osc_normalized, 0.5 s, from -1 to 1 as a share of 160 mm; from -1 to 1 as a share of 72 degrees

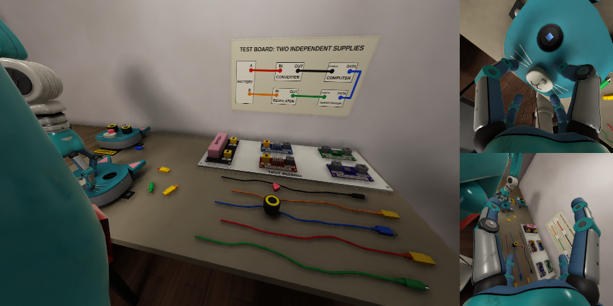R 288 -113 453, 2 98 -18, 99 -4 -11, 126, tips 0 -73 123, 72 0 123, 0 72 123, -72 0 123. L 68 510 64, -12 -7 -99, 83 54 -14, 73, tips 0 42 122, 44 0 123, 0 -44 123, -44 0 123. Base. Head 46 31. Camera 138 63 309, 60 61 -52, 72 -70 0

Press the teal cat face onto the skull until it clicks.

[0.000, 0.000, 0.000, 0.000, 0.000, 0.000, -1.00, 0.000, 0.000, 0.000, 0.000, 0.000, 0.000, 0.000, 0.000, 0.000, 0.000, 0.000, 0.000, -0.002, 0.001, -0.057, -0.004, -0.001, 0.000, -0.21, 0.000, 0.007, 0.006, 0.000, 0.000, 0.000, 0.000, 0.000, 0.000, 0.000, 0.000, 0.000, 0.000, 0.000, 0.000, 0.000, 0.000]
